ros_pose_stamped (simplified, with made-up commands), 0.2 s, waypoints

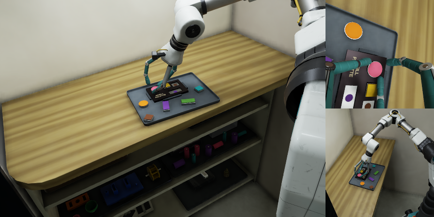R 569 -314 32, 51 7 -86, 53 -81 25, 39, tips 0 -27 199, 19 11 199, -24 15 199. Base. Camera 80 389 577, 43 -66 -61, -87 -49 -8
pose: {position: {x: 0.5686, y: -0.3144, z: 0.0318}, orientation: {x: 0.915, y: 0.303, z: 0.263, w: 0.050}}
gripper: {position: 0.0386}
thumb: {thumb_x: 0.0000, thumb_y: -0.0271, thumb_z: 0.1993}
index: {index_x: 0.0191, index_y: 0.0110, index_z: 0.1987}
middle: {middle_x: -0.0236, middle_y: 0.0152, middle_z: 0.1994}
base: {forward: 0.0000, left: 0.0000, turn_left: 0.000}

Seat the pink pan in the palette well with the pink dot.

pose: {position: {x: 0.5686, y: -0.3143, z: 0.0315}, orientation: {x: 0.915, y: 0.303, z: 0.263, w: 0.051}}
gripper: {position: 0.0442}
thumb: {thumb_x: 0.0000, thumb_y: -0.0331, thumb_z: 0.2003}
index: {index_x: 0.0207, index_y: 0.0119, index_z: 0.1987}
middle: {middle_x: -0.0248, middle_y: 0.0160, middle_z: 0.1994}
base: {forward: 0.0000, left: -0.0001, turn_left: 0.000}
